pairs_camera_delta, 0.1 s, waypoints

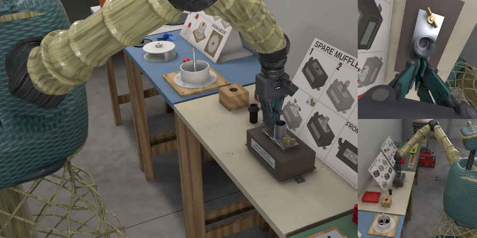R 269 3 1335, 8 86 51, -93 24 -26, 3. Base. Camera 812, -7 -86 -50

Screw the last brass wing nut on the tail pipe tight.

position x=+2 y=+0 z=+0 rotation rx=+3.0 ry=+34.5 rz=+20.6 grip=-3 | base forward=-1 left=+0 turn_left=+0.0
